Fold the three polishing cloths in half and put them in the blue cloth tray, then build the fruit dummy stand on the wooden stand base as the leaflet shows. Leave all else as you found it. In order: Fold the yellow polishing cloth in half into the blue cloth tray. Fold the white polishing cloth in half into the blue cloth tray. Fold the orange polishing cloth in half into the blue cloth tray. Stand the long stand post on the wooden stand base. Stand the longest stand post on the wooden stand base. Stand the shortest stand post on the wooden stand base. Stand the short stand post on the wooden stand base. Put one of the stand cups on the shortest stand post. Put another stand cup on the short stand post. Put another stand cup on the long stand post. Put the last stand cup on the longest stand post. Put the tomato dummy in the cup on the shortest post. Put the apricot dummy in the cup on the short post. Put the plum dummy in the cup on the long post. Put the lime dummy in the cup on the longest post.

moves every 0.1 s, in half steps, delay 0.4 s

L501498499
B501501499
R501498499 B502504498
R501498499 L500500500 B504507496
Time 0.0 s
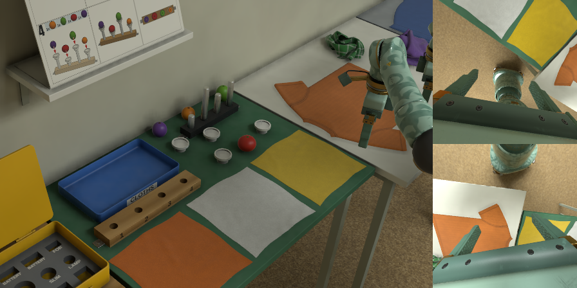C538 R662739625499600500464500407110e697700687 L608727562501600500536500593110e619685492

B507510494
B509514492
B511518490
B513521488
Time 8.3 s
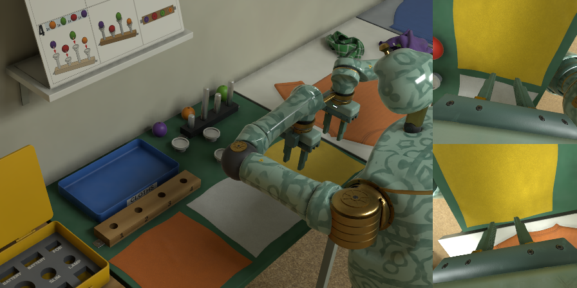C538 R604779630500600500425500566039e674727650 L573779592500600500575500434039e528733535

R500526503 L494526500
R501524501 L496526498
R500526503 L497526500
R500526503 L499528499
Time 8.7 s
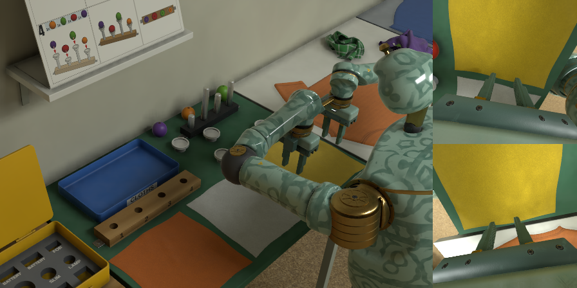C538 R604783631500600500425500566039e674728649 L572783592500600500575500434039e528736535

R500524500 L499526499e506526495
R501516499 L500518500
R501510499 L500510500
hold
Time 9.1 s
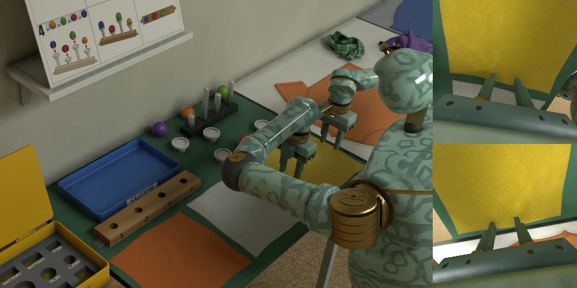C538 R604789632500600500425500566039e674731649 L571789592500600500575500434039e528740534

hold
hold
R500502497 L501502499
R501504499 L501504499
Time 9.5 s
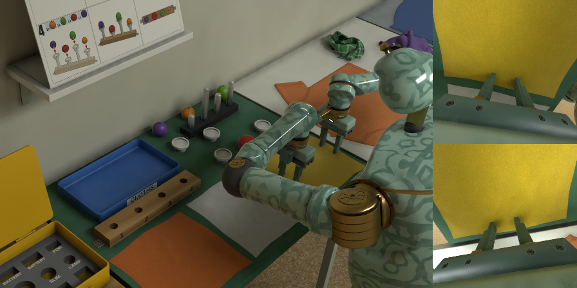C538 R604793632500600500425500566039e674732649 L571793592500600500575500434039e529744533

hold
hold
R501502499499500499495 L501504499500500500495
hold
hold
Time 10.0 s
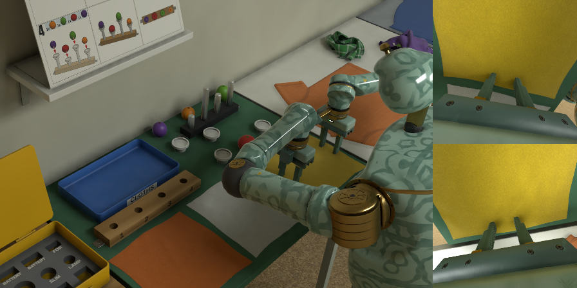C538 R604793632499600500425499566039e674732649 L571793592500600500575500434039e529745533

hold
R501504499500500500494 L500504500500500500494
hold
hold
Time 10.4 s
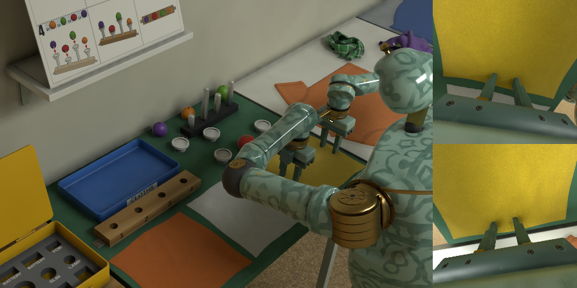C538 R604793632500600500425500566034e674732649 L571793592500600500575500434034e529745533

R500502500499500499495 L500504500500500500495
hold
hold
R501504499500500500495 L500504500500500500494
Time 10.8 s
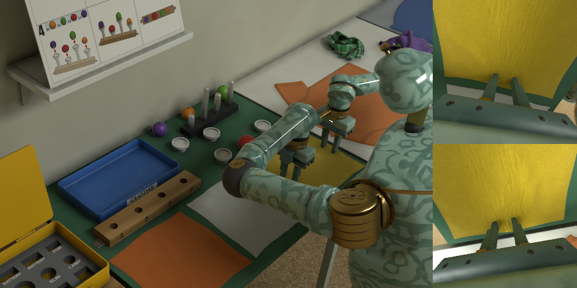C538 R604793632499600500425499566029e674732649 L571793592501600500575500434029e529745533

hold
hold
R501502499499500499494 L500504500500500500495
hold
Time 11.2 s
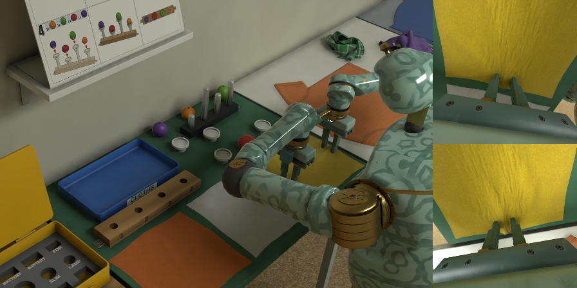C538 R604793632500600500425500566019e674732649 L571793592500600500575500434019e529745533

R500502500500500500500
R501502499500500500496 L501504499500500500495
hold
L500504497
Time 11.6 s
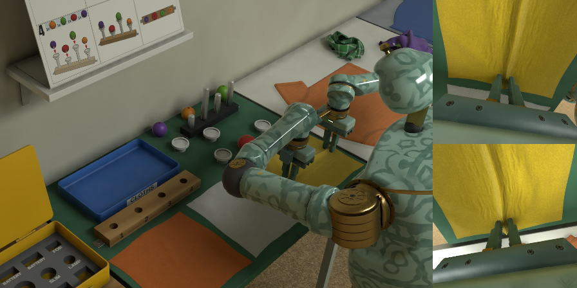C538 R604793632500600500425500566014e674732649 L571793592500600500575500434014e529745533

R501502499500500500497 L500504497500500500497
hold
R500502500500500500504 L501504499500500500504
R500502500500500500495 L501504499497500500495
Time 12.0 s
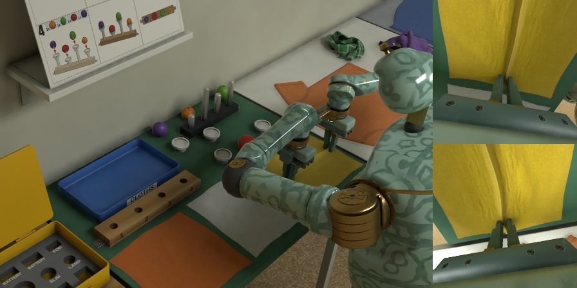C538 R604793632500600500425500566010e674732649 L571793592500600500575500434009e529745533

hold
L501504499500500500500
hold
hold
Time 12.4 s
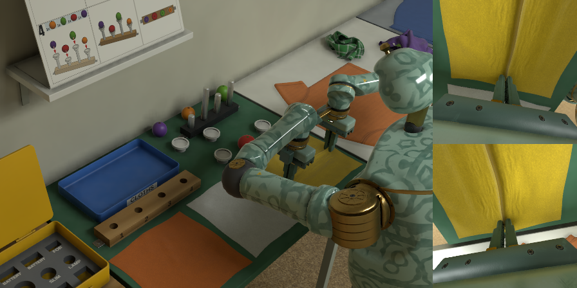C538 R604793632500600500425500566004e674732649 L571793592500600501575500434004e529745533

hold
R500490500 L501490499
R500476500 L501476499
R501462499 L500462500
R501456499 L501456499
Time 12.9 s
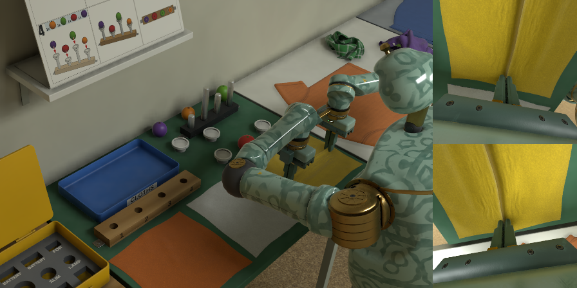C538 R604793632500600500425500566002e674732649 L571793592500600500575500434002e529744533

R500452500 L500452500
R500450500 L500448500
R501448499 L500446500
R500448500 L501448499e498466504
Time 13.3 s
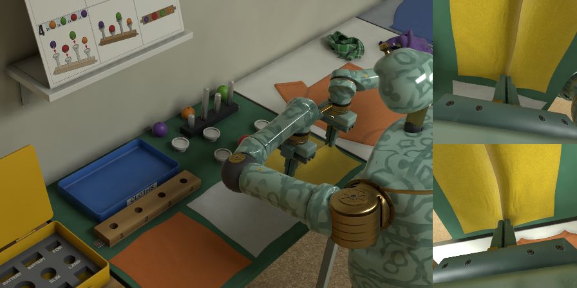C538 R604787632500600500425499566002e674730649 L571787592500600500575500434002e528741533

R499448501501500501500 L500448500501500501500
R497450500504500504500 L499448501505500506500
R496448501509500510500 L497448503509500510500
R494450502512500513500 L494448502512500513500
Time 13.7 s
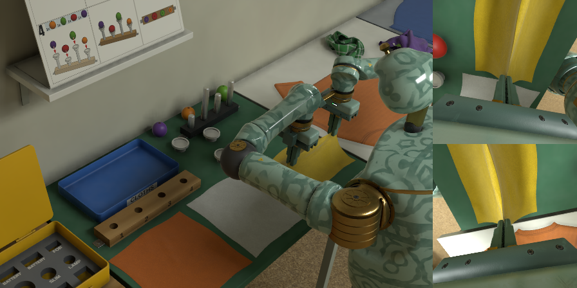C538 R604777632500600500425499566002e674726649 L571777592500600500575500434002e527732534

R488452505513500515500 L487450503513500515500
R481456503515500516500 L481454503513500515500
R472460501515500516500 L473460503515500516500
R464464502515500516500 L466464501515500516500e488480484
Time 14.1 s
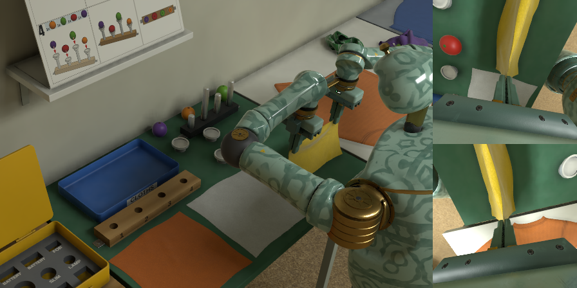C538 R603766632494600505425493566002e675722649 L570766592495600505575507434002e527724535

R457470500513500515500 L457468500515500516500e486488481
R455472500515500516500 L455470500512500516500e483490478
R452472500515500516500 L452472500513500518500
R453470499515500516500 L453472499515500516500
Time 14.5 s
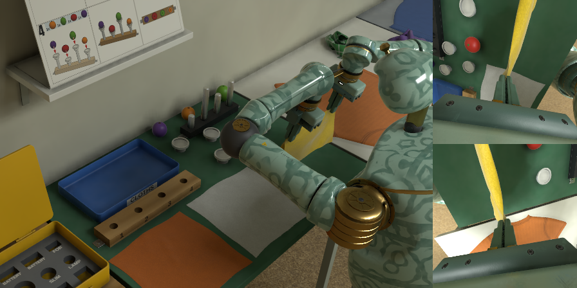C538 R598757633483597515427477564002e675718649 L566757593483597515573523436002e526715533

R455472500515500516500 L456472499515500516500
R460474500515500516500 L459474499513500515500
R467480499511500512500 L467478499511500512500
R476484500507500507500 L475484498507500507500
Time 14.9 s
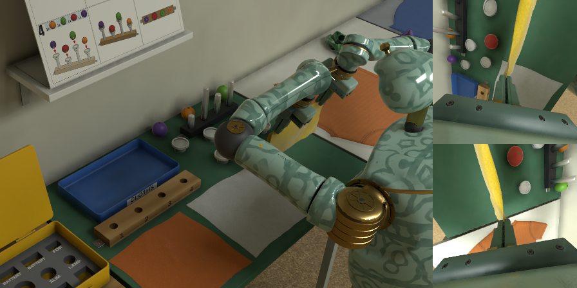C538 R589751633472593525430463562002e669716650 L556751593472593525569537439002e522713529

R486490499 L486492499502500506500
hold
R501500499501500501500
R501500499 L501498499
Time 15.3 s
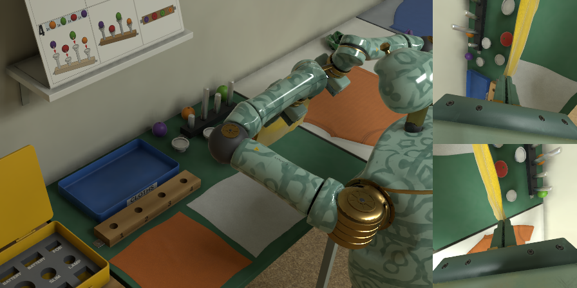C538 R581746633464587532435451558002e663714650 L548746593464587533565549442002e519712524

hold
hold
hold
hold
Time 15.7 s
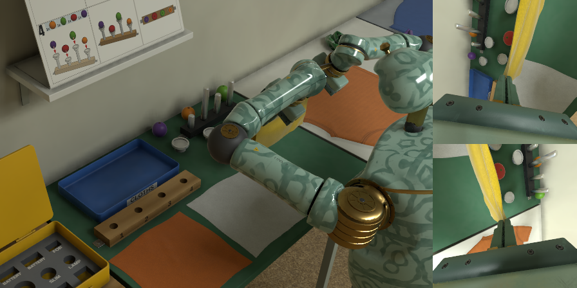C538 R580745633462587533435450557002e661714650 L547745593462587533565550442002e519712523

hold
hold
B500501500
B502508500
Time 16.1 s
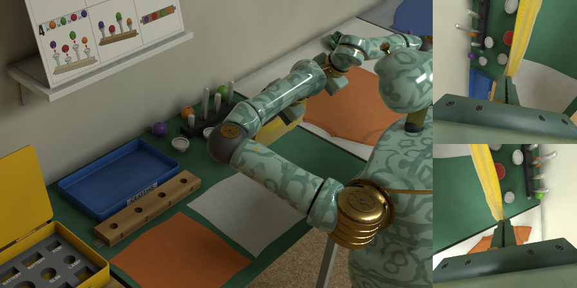C538 R579745633462587533435450557002e661714650 L547745593462587533565550442002e519712523

B504520500
L496500496501500499500 B506533500
B508544500
B510553500
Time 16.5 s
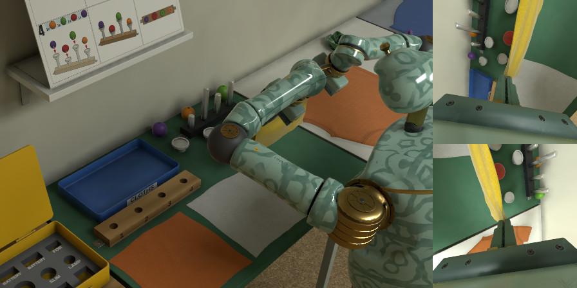C538 R579745633462587533435450557002e661714650 L546745593462587533565550442002e519712523

B511559500
L499498499 B512562500
B512562500
B511559500
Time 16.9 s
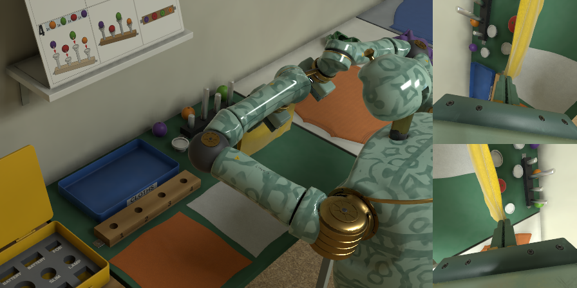C538 R567745623462587533435450557002e651714642 L534745583463587533565550443002e508712515

B510552500
B508542500
B506530500
B503517500
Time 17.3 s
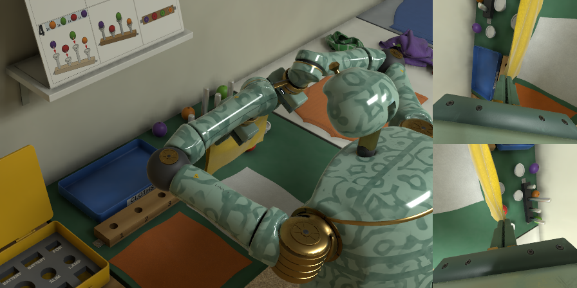C538 R546745607463587533435450557002e631714626 L513745567463587533565550443002e488712499

hold
hold
hold
hold
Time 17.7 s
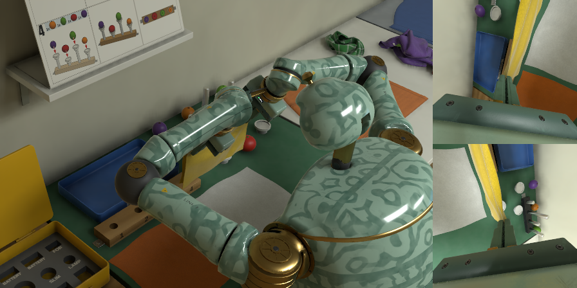C538 R533745596463587533435450557002e616714614 L500745557463587533565550443002e473712487

hold
hold
hold
hold
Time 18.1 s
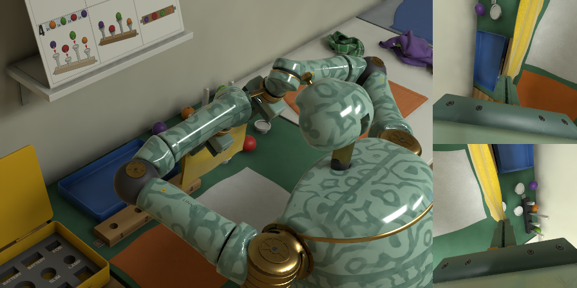C538 R533745596462587533435450557002e615714613 L500745557463587533565550443002e472712486

hold
hold
hold
hold
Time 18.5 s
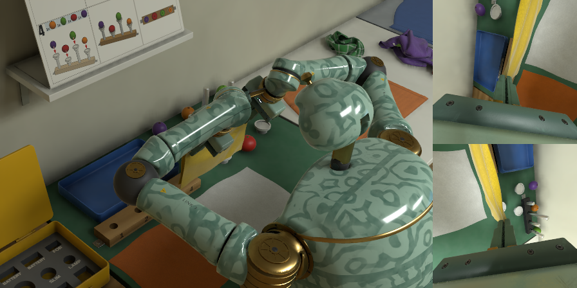C538 R533745596462587533435450557002e615714613 L500745557463587533565550443002e472712486

hold
hold
hold
hold
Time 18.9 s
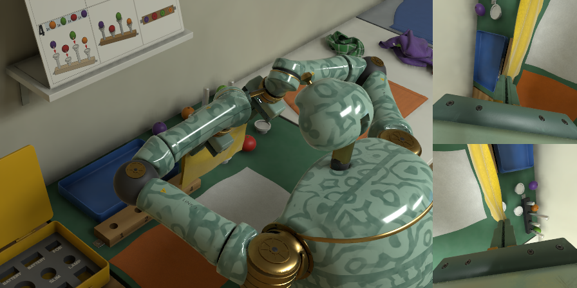C538 R533745596462587533435450557002e615714613 L500745557463587533565550443002e472712486

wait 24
R485500495501500501500 L485500495501500501500
R469502492503500503500 L468502491503500503500
R458504489504500504500 L457504487503500503500
R454502490504500504500 L454504487504500504500
R451502490504500504500 L453504489504500507500
R447502488505500506500 L448504487504498507500
R446504487505500506500 L446504487504498504500
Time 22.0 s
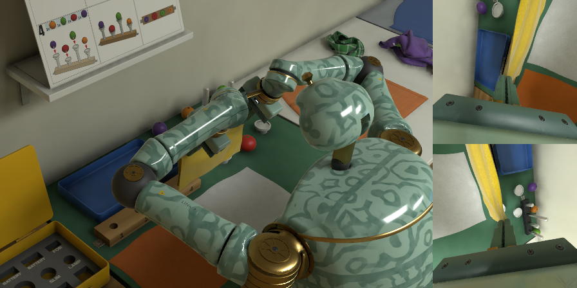C538 R530745596462586534436449557002e612714613 L497745556462586534564551443002e471713484

R446504487505498506500 L444504485504500504500e484536466
R446504487505498506500e454496487 L443504487504500507500
R447502488505500506500e457486485 L444504488504500507500
R447500488505500506500e457480482 L446502487505500506500
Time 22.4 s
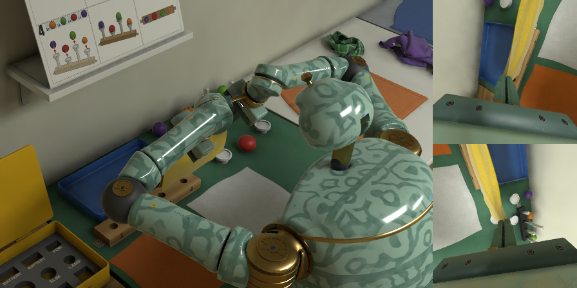C538 R519746593459584536437446556002e602714612 L487747554459584536563555445002e467718477

R447502488505500506500e460482482 L444504485505498506500
R447504491505500506500e460490482 L444506488505498506500
R447504494504500507500e461490481 L445504492504500507500
R448504498504500507500e464492481 L448504495502500506500
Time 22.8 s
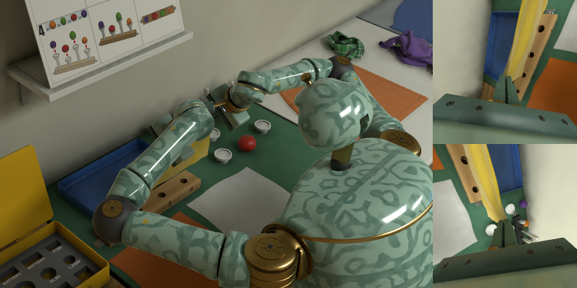C538 R507748591456581539439442554002e592713609 L475748551456581539561558446002e463725470

R450504504505500506500e468494483 L449506500504500504500
R451506511504500504500e471496483 L449508508504500504500
R452508518504500504500e474494483 L449508515504500504500
R453506523504500504500 L452506521505500506500
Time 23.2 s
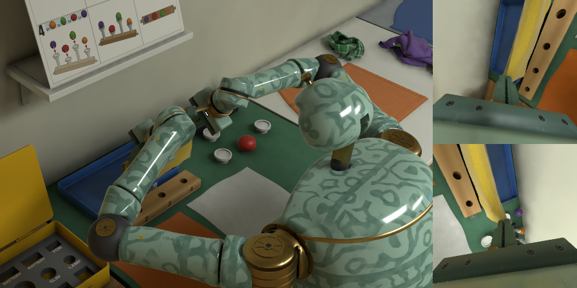C538 R495749589453578541441438552002e583710605 L463749549453578541559563448002e462730464

R454506527504500504500 L453508523
R454508530504500504500 L453510526502500506500
R456510531505500506500 L454510527502500506500
R457512530505500506500 L454512527505498506500
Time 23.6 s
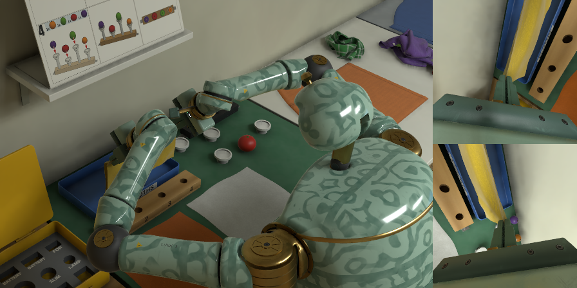C538 R484750591451576543443434550002e576709600 L452750551451576543557565450002e462734462

R457514530504500504500e474512483 L454512527
R460516530503500503500e476506482 L457516527504500504500
R464518532503500503500e477512483 L462520526
R470520529 L467522524
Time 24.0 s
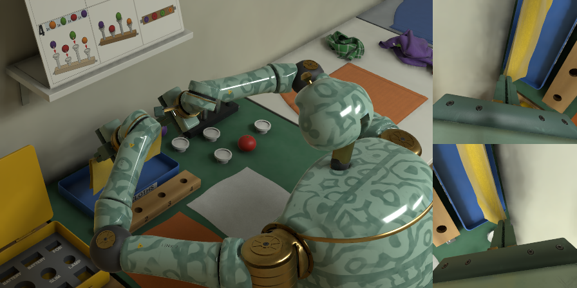C538 R474752596449573545445432548002e570712597 L441753557449573545555568451002e463737464

R474522525 L473522521
R479522524 L478520520
R483518520 L481518514
R492510512 L490510509
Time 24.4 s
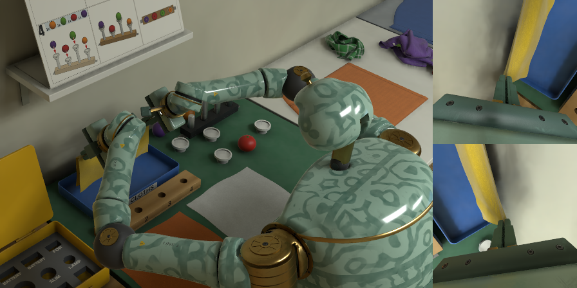C538 R465756602447571546446430547002e565714593 L432756563447571547553570453002e464739468

hold
R503498503
hold
hold
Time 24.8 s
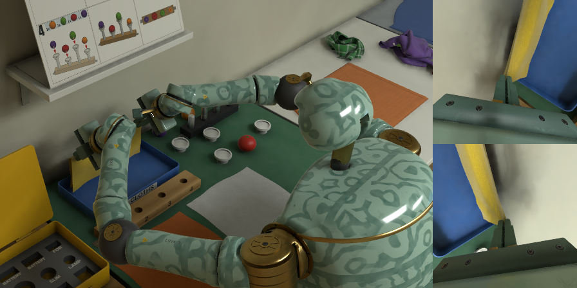C538 R459761607447571546447429546002e561719590 L427761568447571547553570453002e466740472

hold
L501498499
hold
hold
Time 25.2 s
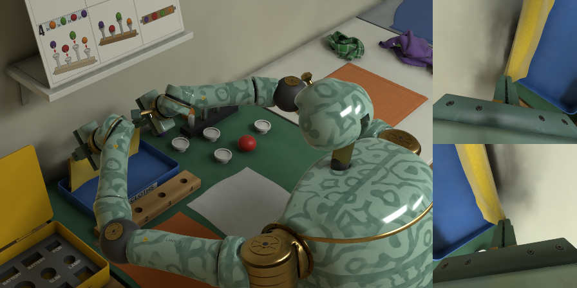C538 R459761607446571546447429546002e560719589 L426761568447571547553571453002e466740472

hold
hold
hold
hold
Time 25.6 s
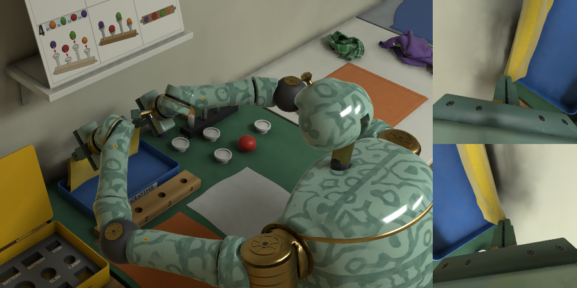C538 R459761607446571546447429546002e560719589 L426762568447571547553571453002e466740472

hold
hold
hold
hold
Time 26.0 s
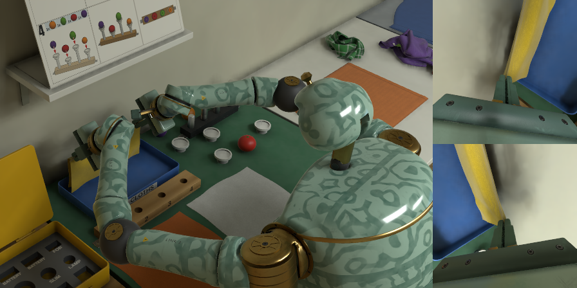C538 R459762607446571546447429546002e560719589 L426762568447571547553571453002e466740472

hold
hold
hold
hold
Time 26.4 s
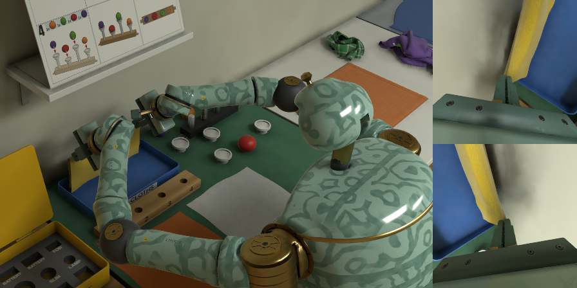C538 R459762607446571546447429546002e560719589 L426762568447571547553571453002e466740472

hold
hold
hold
hold
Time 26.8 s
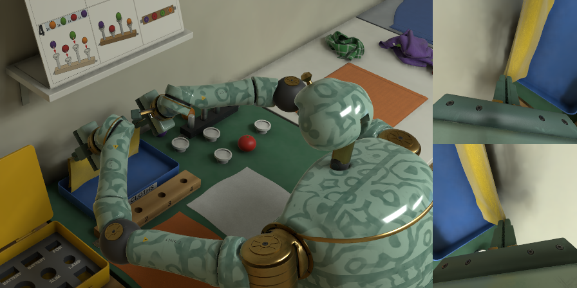C538 R459762607446571546447429546002e560719589 L426762568447571547553571453002e466740472

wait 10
R504506504 L501506499
R505514503 L501514499
R505522503 L504522499
R508524501 L506524498
R511526498499502499500 L509526492499500499500
R515528492497502497500 L512528489497500497500
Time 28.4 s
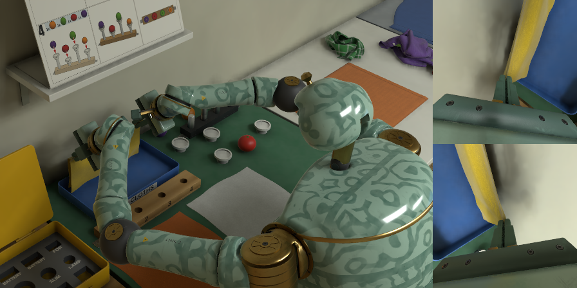C538 R459762607446571546447429546002e560719589 L426762568447571547553571453002e466740472

R518528490496500496500 L515528487496498496500
R519528488496500496500 L516526485495498497500
R520526490496502496500 L518524484495500497500
R521526487496502496500 L518524484496500496500
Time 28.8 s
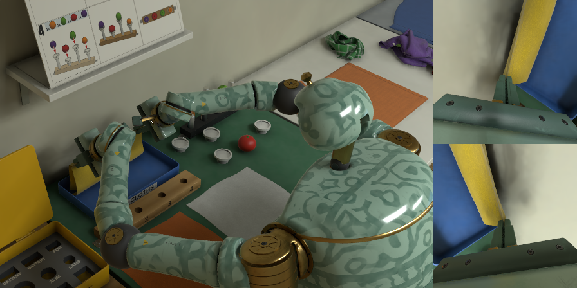C538 R460767607447571546447429547002e561722590 L427767568448571547553570453002e467743471

R522524486496500496500 L519526483496500496500
R523524487496500496500 L519524483496500496500
R523524487496500493500 L519522483496500496500
R524524484496502493500 L521522481495498494500
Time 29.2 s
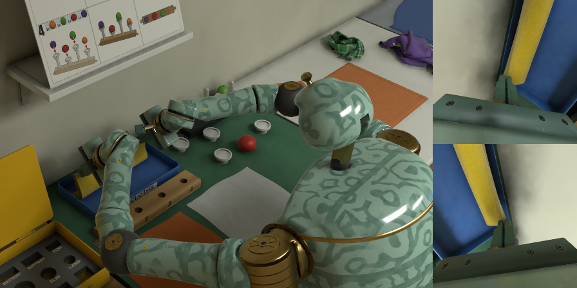C538 R463773604449574544445432549002e562724591 L430773565449574544555567451002e467746469

R524522484495502494500 L522522480495498494500
R525522486495502494500 L522522480495500494500
R525522483493500493500 L522522480495500494500
R525520483493500493500 L522520480493500493500
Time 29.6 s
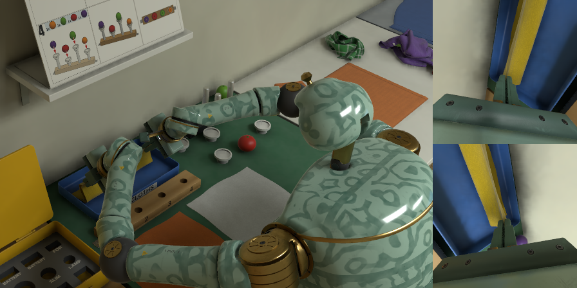C538 R467779601451577542442436550002e564726593 L434779562452577543557564449002e467748466

R525518483493500493500 L521518481493500493500
R524514484493502493500 L521514481493500493500
R521512487496502493500 L518512484493498495500
R516508491498500494500 L513510488495498497500
